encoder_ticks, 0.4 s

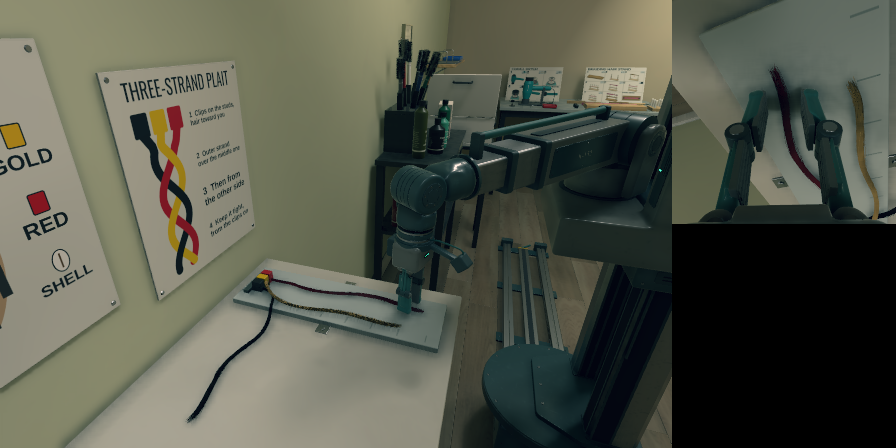R joints -51 89 60 60 0 -89 68, 412 451 815, 0 0 -100, 29 96 0, 28. Torso joints 567. Base. Camera 314 1060 1271, 34 -83 -43, -93 -37 -2
1464,3056,60,60,2046,1038,2822,28,567,0,0,2048

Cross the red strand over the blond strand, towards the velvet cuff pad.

1462,3046,59,59,2046,1048,2845,0,567,0,0,2048
